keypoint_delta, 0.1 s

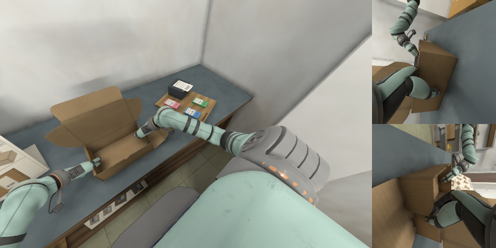R -193 537 349, -43 78 45, -74 -2 -68, 7, tips 14 30 104, 17 50 105, 5 49 105. L -369 563 192, -23 84 49, -78 15 -61, 7, tips 11 -38 104, 17 -56 104, 4 -59 104. Base. Camera 591, 5 79 62, 100 -6 0

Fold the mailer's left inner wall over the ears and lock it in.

R507455505529519489510519470t499492500i500506500m500507500 L501506500503497506493499498t502488495i500503500m500500500 B500500500
